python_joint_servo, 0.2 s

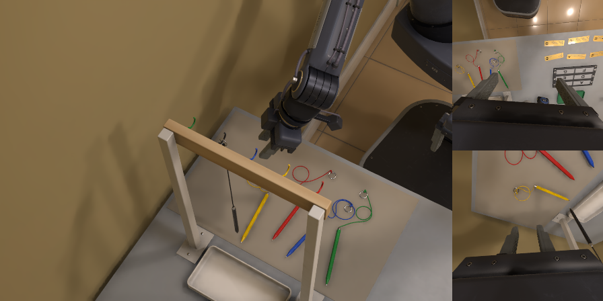R joints -10 47 -2 74 -49 57 82, 635 -217 173, 28 -32 -90, 75 66 0, 34. L joints -21 28 -3 73 -18 85 21, 504 140 326, 0 0 -100, 0 100 0, 110. Torso joints 579. Camera 1180 263 1422, -33 -37 -87, -66 75 -6
right.servo_j([-0.182, 0.818, -0.027, 1.284, -0.848, 1.001, 1.426])
right.gripper.move(0.034)
left.servo_j([-0.364, 0.494, -0.054, 1.280, -0.308, 1.484, 0.360])
left.gripper.move(0.110)
torso.move(0.579)

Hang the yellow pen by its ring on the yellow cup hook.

right.servo_j([-0.138, 0.888, -0.036, 1.255, -0.772, 1.005, 1.501])
